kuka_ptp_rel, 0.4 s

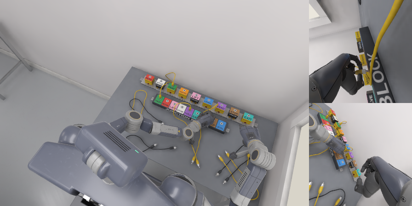R joints 80 55 -54 99 71 -78 -39, 492 -402 228, 29 -11 -95, 81 56 18, 10, tips 18 29 106, 17 65 108, 6 44 74, -10 40 66, -22 39 60. L joints -23 56 -85 39 -32 -43 43, 633 -194 59, 88 24 -41, -34 92 -18, 1, tips 14 -35 105, 23 -58 109, 6 -46 63, -10 -43 56, -22 -42 51. Torso joints 642. Base. Camera -15 -200 1236, 42 24 -87, 45 -89 -3

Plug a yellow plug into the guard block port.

R: PTP_REL {A1 -0.04, A2 0.03, A3 0.00, A4 0.00, A5 -0.02, A6 0.00, A7 0.05}
R: GRIP(10.4)
L: PTP_REL {A1 0.48, A2 -0.54, A3 -0.27, A4 0.67, A5 -0.64, A6 -0.37, A7 0.42}
L: GRIP(0.0)
L: SET_thumb({thumb_x 1.7, thumb_y -4.0, thumb_z -2.5})
L: SET_index({index_x 0.2, index_y 3.7, index_z -3.1})
